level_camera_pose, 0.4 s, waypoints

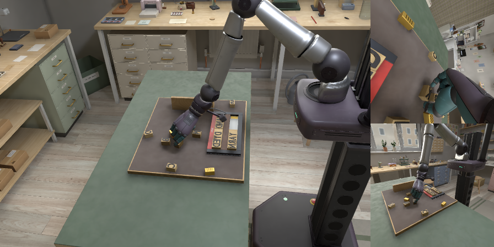R -83 849 976, -43 87 25, -50 0 -87, 27, tips 15 17 124, 15 76 126, 7 43 74, -10 40 66, -22 39 59. Base. Camera 901, -4 62 79, 100 7 0
R479712494457587525450500413027t500500500i500500500m500500500r500500500l500500500 B500500500

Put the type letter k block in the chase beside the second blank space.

R479714494457587525450500413005t500507500i500491500
